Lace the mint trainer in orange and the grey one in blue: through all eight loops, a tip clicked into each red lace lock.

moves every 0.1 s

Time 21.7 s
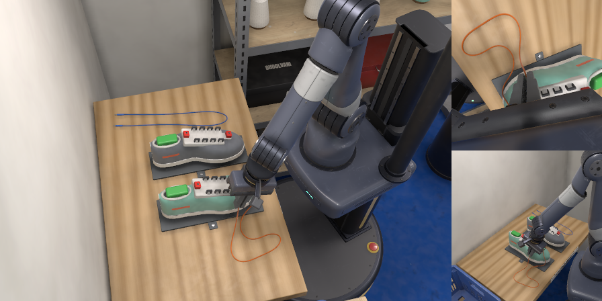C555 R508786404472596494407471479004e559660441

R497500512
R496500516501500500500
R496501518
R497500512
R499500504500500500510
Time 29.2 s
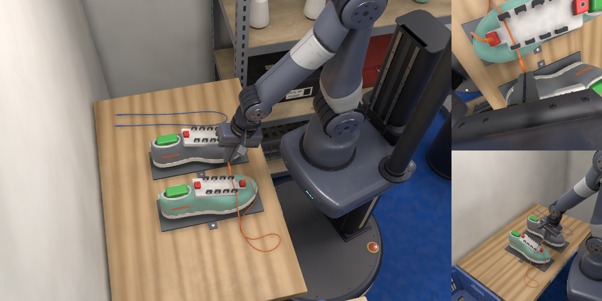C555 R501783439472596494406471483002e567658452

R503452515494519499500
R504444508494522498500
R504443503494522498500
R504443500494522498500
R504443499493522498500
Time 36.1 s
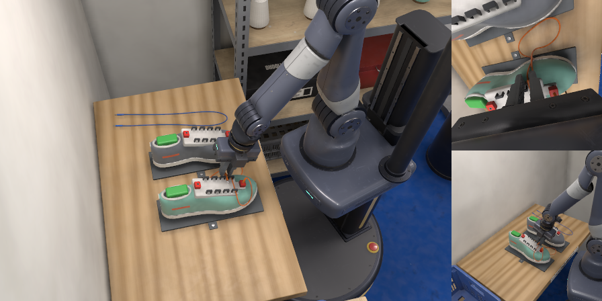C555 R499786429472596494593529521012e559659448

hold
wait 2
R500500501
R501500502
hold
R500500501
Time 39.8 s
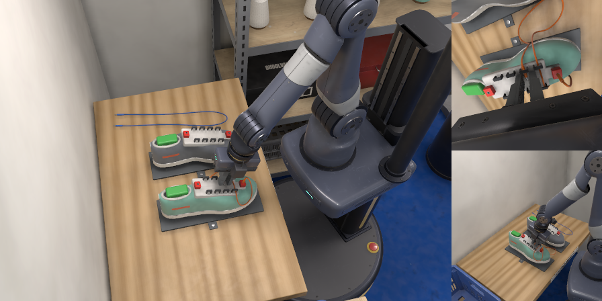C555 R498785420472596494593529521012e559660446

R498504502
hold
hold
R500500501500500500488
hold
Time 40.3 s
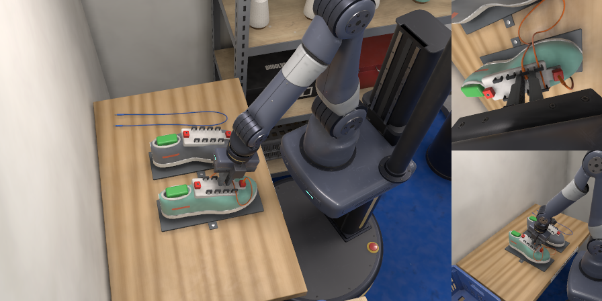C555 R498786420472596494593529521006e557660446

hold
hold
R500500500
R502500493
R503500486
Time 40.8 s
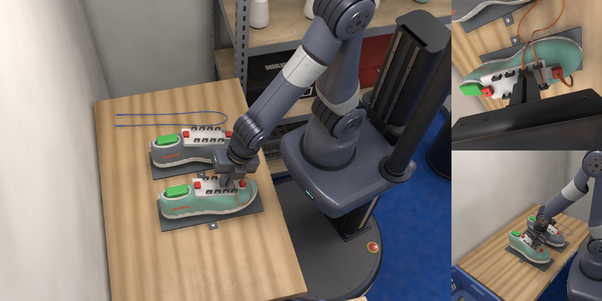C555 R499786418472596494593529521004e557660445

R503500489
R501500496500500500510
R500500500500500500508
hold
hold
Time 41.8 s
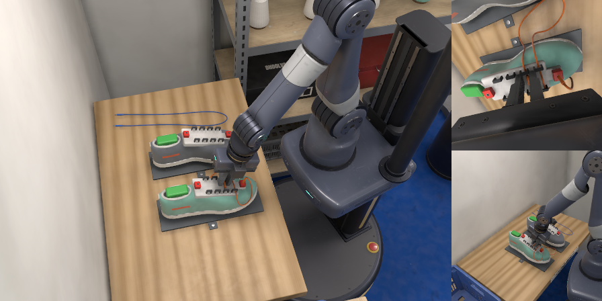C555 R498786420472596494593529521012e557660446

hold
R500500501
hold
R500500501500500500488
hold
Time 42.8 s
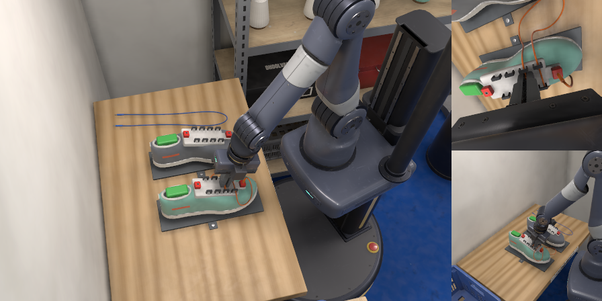C555 R499786418472596494593529521004e557660445

R502500489
hold
R500500500
hold
R500500500500500500510
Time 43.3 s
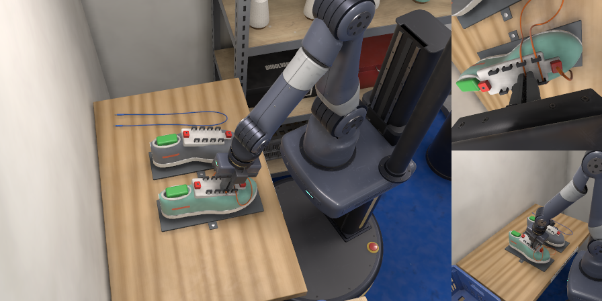C555 R499786416472596494593529521004e557660444

R500500500500500500509
hold
hold
R501499501
R503491503
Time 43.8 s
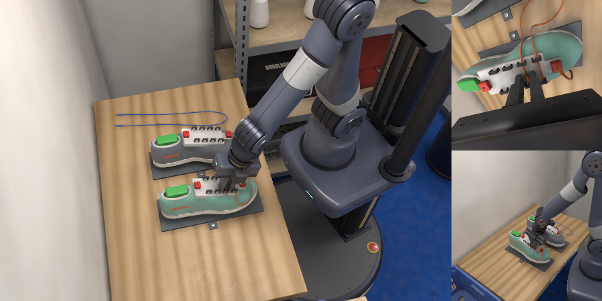C555 R499785416472596494593529522013e557660444

R505483503
R507483495
R507490486
R504500480
R502508481
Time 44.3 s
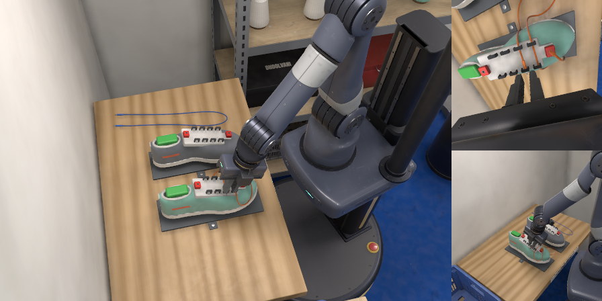C555 R502780412472596494593529521013e563659446

R497514489
R495516499
R496511503
R499504503499500500487
R500500501
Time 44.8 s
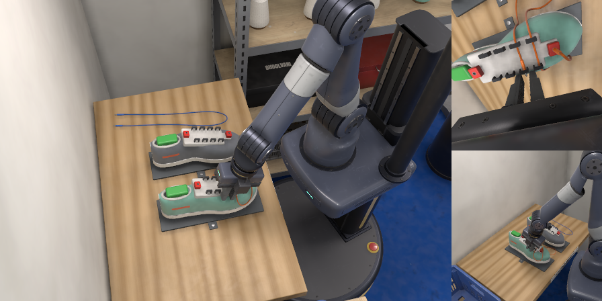C555 R501786409472596494593529521008e557660442

R500500501500500500500
hold
R500500500
R501500495
R503499489
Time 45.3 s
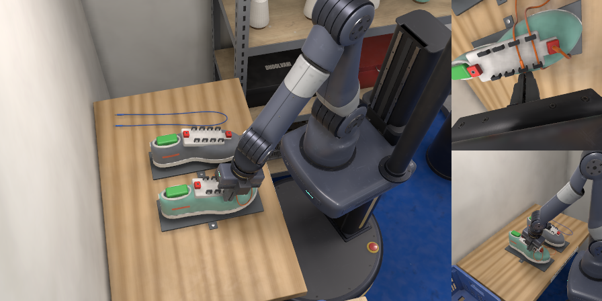C555 R501786408472596494593529522002e556661441

R504498485
R505497484500499500500
R508491481501496500500
R511482479503491501500
R512467483505482501500
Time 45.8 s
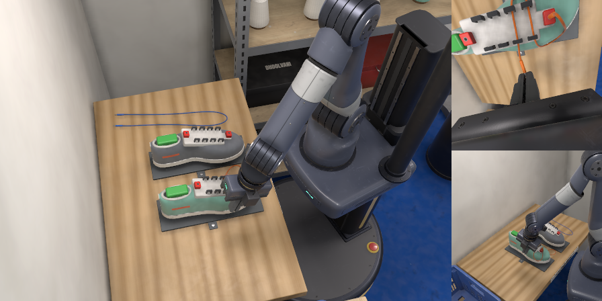C555 R505780398471596495590529532002e559660440

R510454490507475501500
R507446497508472501500
R505444501508471502500
R504445503508472502500
R503444504509472501500
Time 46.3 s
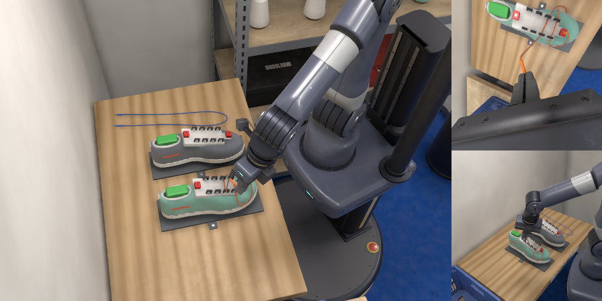C555 R508751396471596494561523576002e575658456

R502444505509472501500
R501443505508471502500
R500444505508471502500
R499444506509472502500
R498444506509472502500
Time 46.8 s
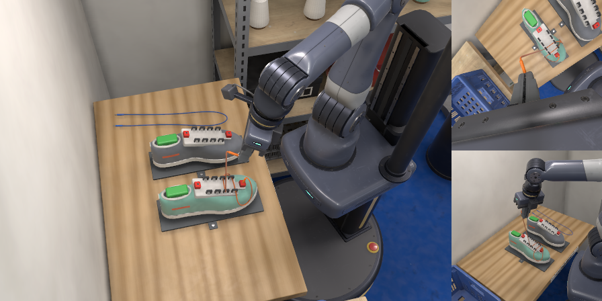C555 R509720399472596494512510599002e583659464

R498445506508472502500
R497451505508475502500
R497464505507478502500
R497497506507478502500
R498532508508475502500
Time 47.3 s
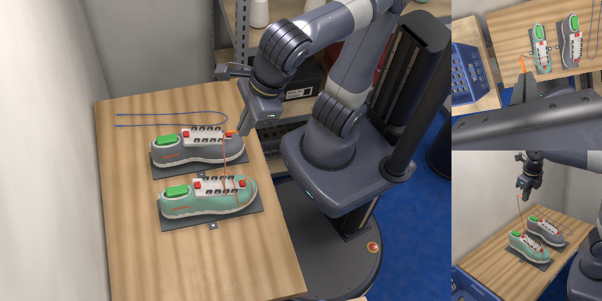C555 R507706402471596494467496594002e584659464

R498553510509470502500
R497560511510466502500
R496564511510464502500
R494563510511464503500
R493561509511464503500
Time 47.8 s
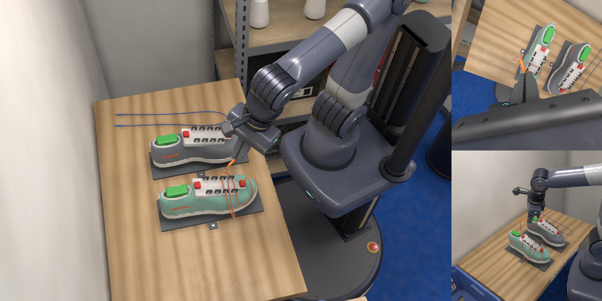C555 R505738407472596494418479553002e585659464

R493562508511464503500
R493562507510464502500
R492561506510464502500
R489556510510467503500
R486550515509472503500
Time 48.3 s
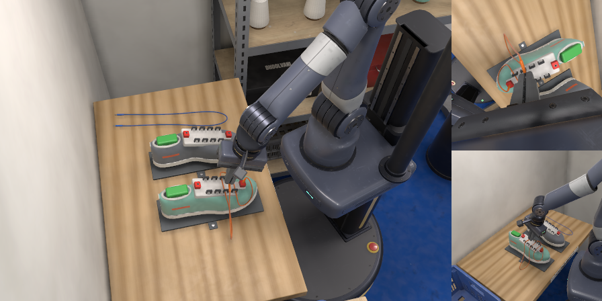C555 R501771412472596494405471489002e571658452

R487538517505482502500
R490524516
R494510510
hold
R500499501
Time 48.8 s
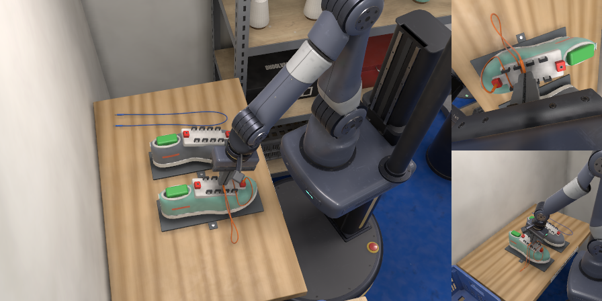C555 R497780417471596494407471479002e562659447

hold
hold
R499502501
R497505501
R497507501
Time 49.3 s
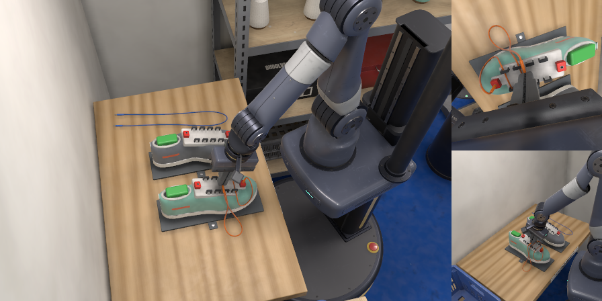C555 R497781417471596494407471479002e561659447

R498508500
R498507500
R498506500
hold
R500501501500500500510
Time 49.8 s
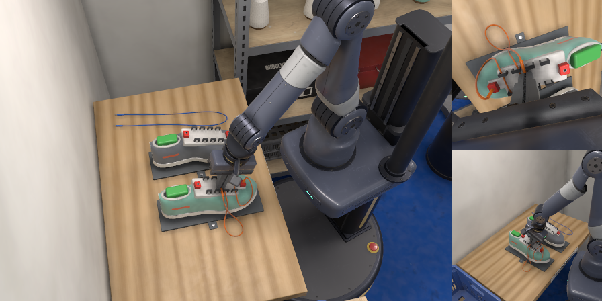C555 R496784417472596494407471479002e557660445

hold
hold
hold
R500499500
R502493501
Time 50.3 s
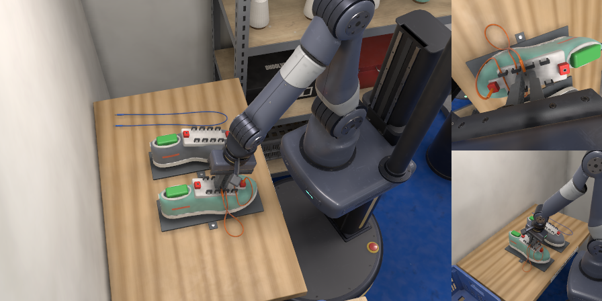C555 R496784417472596494407471478012e557660445

R504487500
R506488492
R506492483
R506500478
R504506478
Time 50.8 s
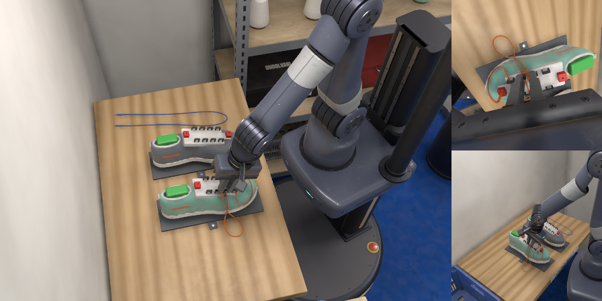C555 R499780410471596494407471478012e561659446

R499512486
R496514496
R497509501
R499503502
hold
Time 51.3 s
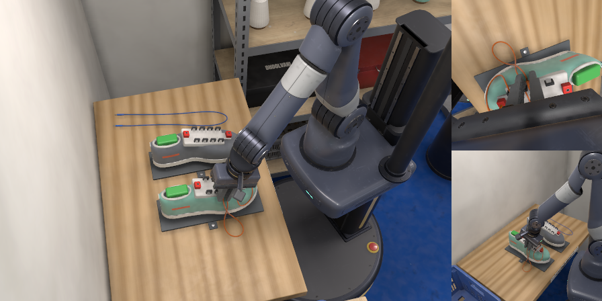C555 R498785408471596494407471478012e556661441

hold
hold
R500500501500500500488
hold
hold
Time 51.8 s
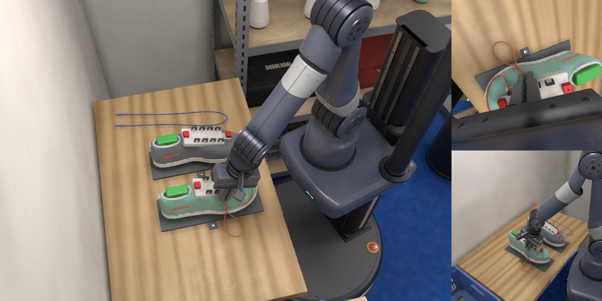C555 R498785408472596494407471479005e556661441

hold
hold
R501499494
R503499486
R504499482
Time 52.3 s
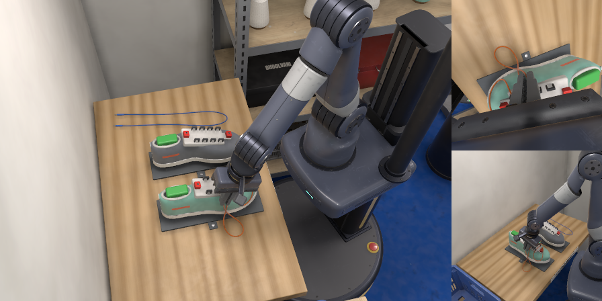C555 R499784404471596494407471478004e556661440

R503498483
R497497489
R491497497
R490497506
R494499516
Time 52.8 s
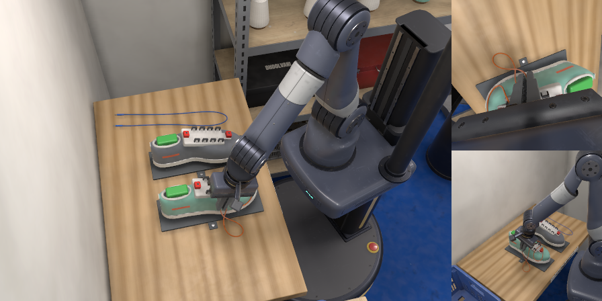C555 R496783402472596494407471478004e554661438

R496500520
R496501520
R497500514
R499500507501500500510
R500500502501500500508
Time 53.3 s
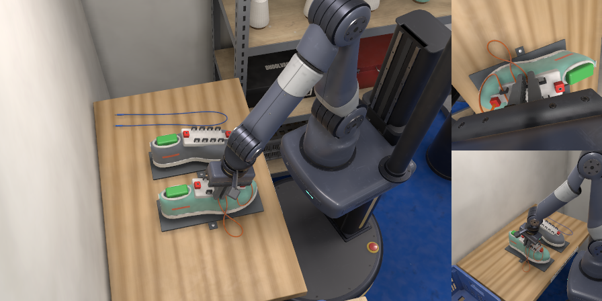C555 R495784408472596494407471478012e555661441

hold
hold
R500499500
R502493499
R505485499
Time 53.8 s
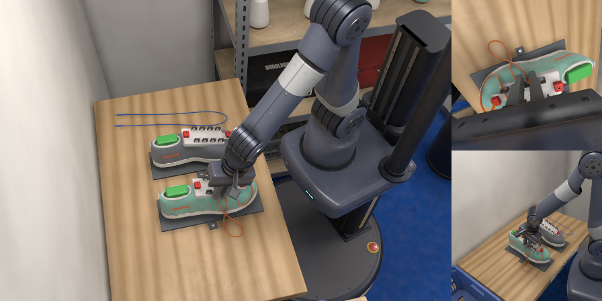C555 R495782408472596495407471478012e556661442

R505484505
R501488513
R496496519
R493504521
R493512513
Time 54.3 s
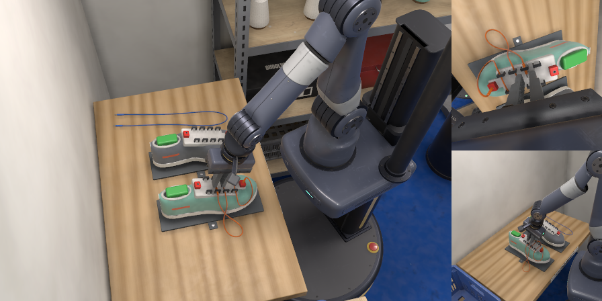C555 R494779416472596494407471478012e560659446

R495517501
R497514496
hold
hold
hold
R500500500499500500488
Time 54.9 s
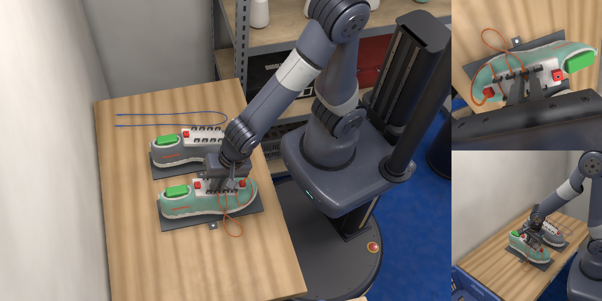C555 R493784415472596494407471478012e555661444

hold
R500500500500500500500
hold
hold
R499500506
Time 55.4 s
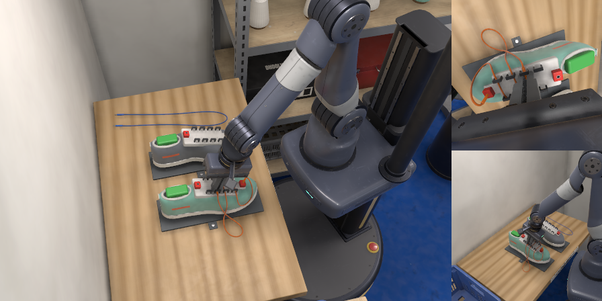C555 R493784415472596494407471478004e555661444

R497499513
R497499513
R499500507500500500510
R500500502500500500508
hold
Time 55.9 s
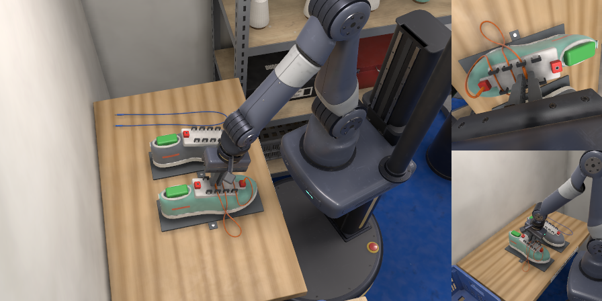C555 R493784419472596494407471478012e555660445

hold
hold
R501500495
R503500487
R503500488
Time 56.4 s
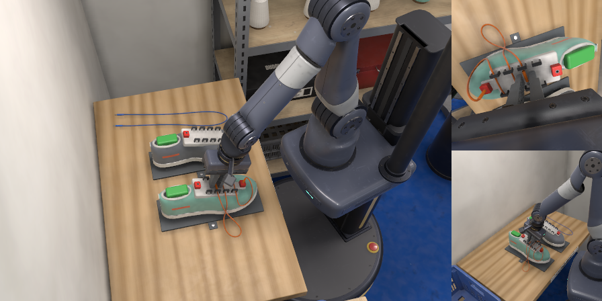C555 R493784416472596494407471478012e555660444

hold
hold
R500500500500500500488
hold
hold
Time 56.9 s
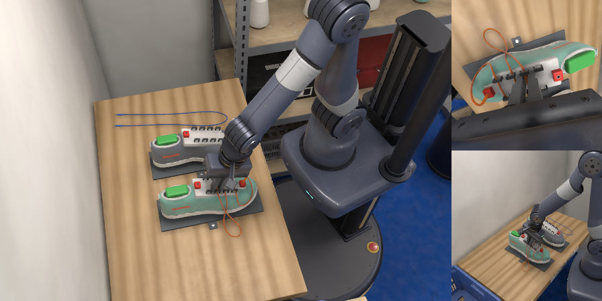C555 R493784415472596494407471478008e555661444

hold
hold
R499500506
R497499513
R497499513
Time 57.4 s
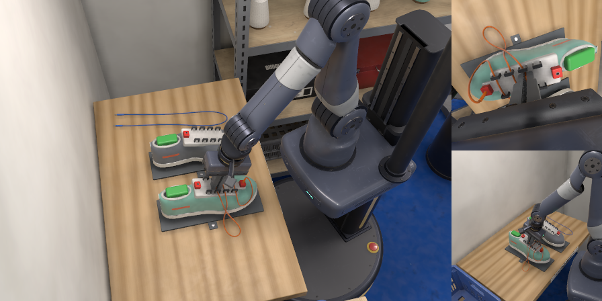C555 R493784416472596494407471478004e555660445

R499500507
hold
hold
R500500501500500500510
R500500501500500500508
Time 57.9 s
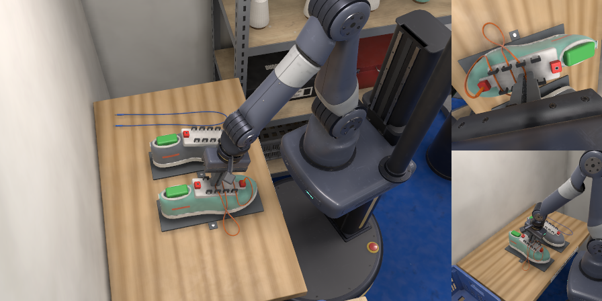C555 R492784419472596494407471478008e555660445

hold
hold
hold
R503493500
R506484499
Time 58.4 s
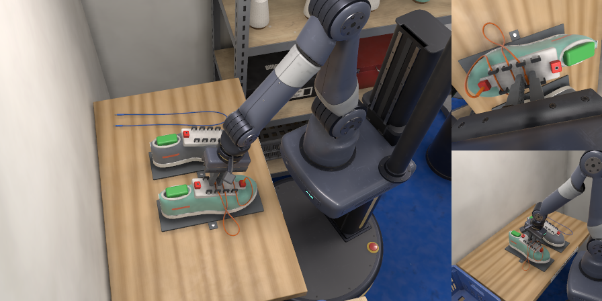C555 R492784419472596494407471478012e556660445

R504482505
R501488513
R497497519
R494504521
R493512513
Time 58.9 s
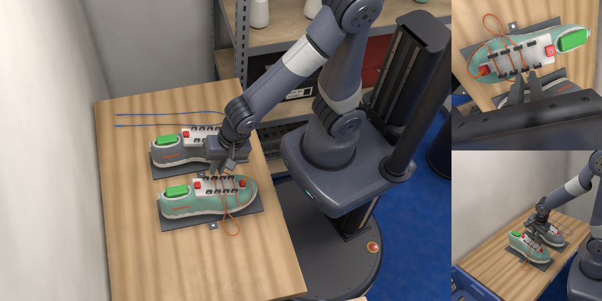C555 R493779425472596494407471478012e561659449

R494517502
R496514496
R499506498500500500488
hold
hold
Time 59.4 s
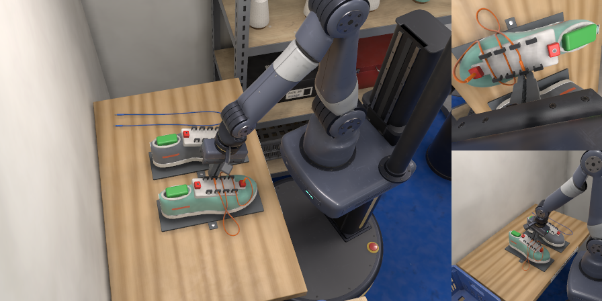C555 R491784425472596494407471478003e555660447

hold
hold
R499499504
R498499510
R497499515
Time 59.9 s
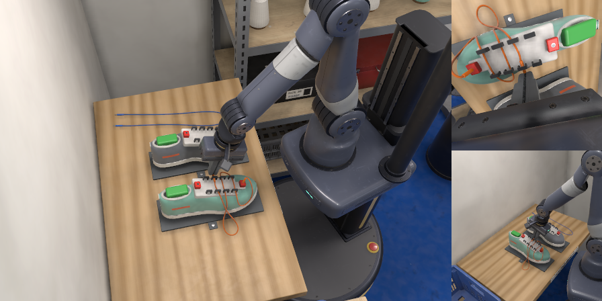C555 R490784428472596494407471478002e555660448

R496498517
R498492521499506500500
R501485526496514499500
R504472524493524499500
R505459516491532498500
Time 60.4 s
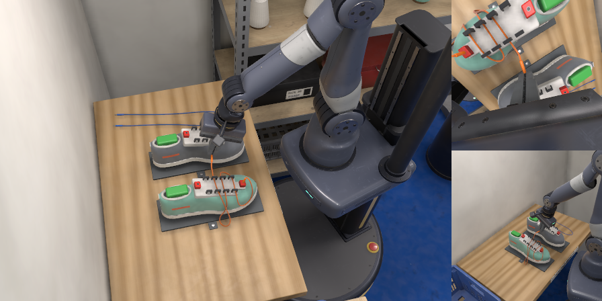C555 R491775439471596494404472506002e564659452

R506452507489537497500
R506449501489538497500
R505448498489538497500
R504449496488537497500
R503449495488537497500
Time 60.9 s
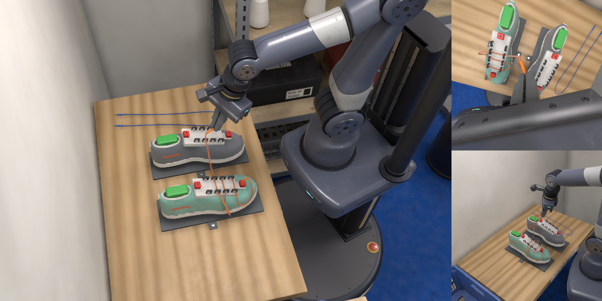C555 R493747439472596494431484571002e586659456

R502448493489538497500
R501451493490536497500
R500457493490532498500
R500481493491530498500
R502513491491530498500
